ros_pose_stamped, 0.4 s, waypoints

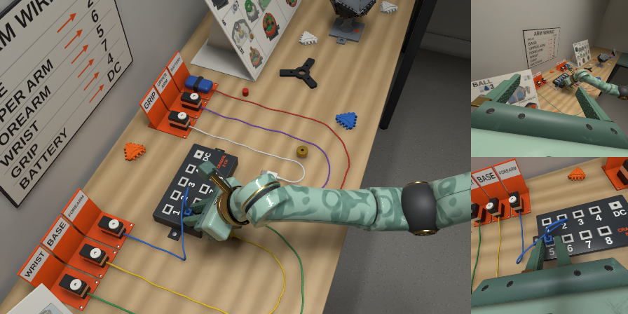R 655 -106 49, 71 1 -71, 0 -100 -1, 22. L 454 296 404, 65 -72 -24, -76 -63 -18, 110. Base. Camera 392 231 826, 25 -52 -82, -92 -39 -4
right_pose: {position: {x: 0.6555, y: -0.1058, z: 0.0494}, orientation: {x: -0.924, y: 0.003, z: -0.382, w: 0.004}}
right_gripper: {position: 0.0219}
left_pose: {position: {x: 0.4540, y: 0.2964, z: 0.4038}, orientation: {x: 0.687, y: -0.385, z: 0.584, w: 0.197}}
left_gripper: {position: 0.1100}
base: {forward: 0.0000, left: 0.0000, turn_left: 0.000}

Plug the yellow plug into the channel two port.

right_pose: {position: {x: 0.6179, y: -0.1175, z: 0.0789}, orientation: {x: -0.920, y: -0.091, z: -0.380, w: -0.035}}
left_pose: {position: {x: 0.4538, y: 0.2962, z: 0.4039}, orientation: {x: 0.687, y: -0.385, z: 0.584, w: 0.197}}
base: {forward: -0.0001, left: 0.0000, turn_left: 0.000}
